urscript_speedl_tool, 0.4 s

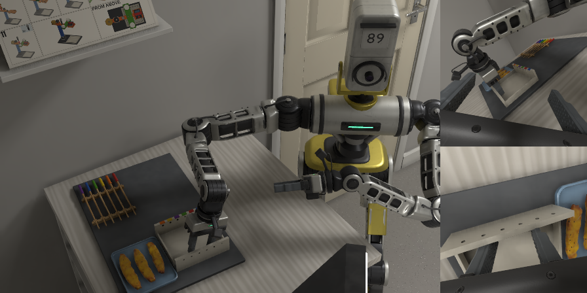R -105 1208 1035, -23 97 -11, -85 -26 -47, 50. L 125 1092 1155, -99 12 -1, 7 64 77, 110. Base. Camera 1258, -3 63 78, 100 4 0

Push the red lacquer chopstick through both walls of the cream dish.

speedl(in_tool([-0.002, 0.000, -0.006, 0.00, 0.00, 0.00]), a=5) # right
rq_move(140) # right
speedl(in_tool([0.000, 0.000, 0.000, 0.00, 0.00, 0.00]), a=5) # left
rq_move(0) # left
set_base([0.000, 0.000, 0.000])
